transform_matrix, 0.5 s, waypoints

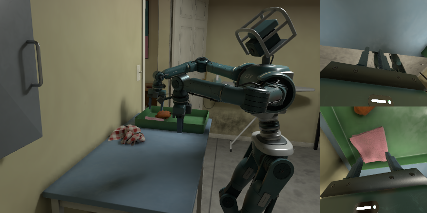R 600 -280 116, 7 -1 -100, -98 17 -7, 66. L 445 292 182, -2 -17 -98, -16 -97 17, 26. Base. Camera 459 1408 561, 6 -97 -25, -100 -7 2
right matrix: -0.174 -0.982 0.071 0.600 -0.985 0.174 -0.012 -0.280 0.000 -0.072 -0.997 0.116; gripper: 0.066
left matrix: 0.987 -0.162 -0.025 0.445 -0.164 -0.972 -0.171 0.292 0.004 0.173 -0.985 0.182; gripper: 0.026
base: 0.000 0.000 0.000

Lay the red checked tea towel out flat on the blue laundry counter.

right matrix: -0.174 -0.982 0.071 0.600 -0.985 0.174 -0.012 -0.280 -0.001 -0.072 -0.997 0.117
left matrix: 0.987 -0.162 -0.024 0.446 -0.164 -0.972 -0.171 0.292 0.004 0.173 -0.985 0.182
base: 0.031 0.039 0.065
